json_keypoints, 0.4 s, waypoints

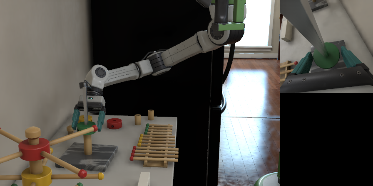R 889 23 133, 30 64 -71, 91 -42 0, 88. Base. Camera 1017 1441 671, -22 -93 -28, -97 23 -1
{"arm": {"points": [853.1, -54.4, 217.8, 840.1, 45.3, 133.0, 937.8, 0.1, 133.2]}, "base": [0.0, 0.0, 0.000]}

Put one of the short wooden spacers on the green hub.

{"arm": {"points": [841.6, -78.8, 224.6, 828.5, 20.9, 139.8, 926.3, -24.3, 140.0]}, "base": [-0.2, 0.0, 0.000]}
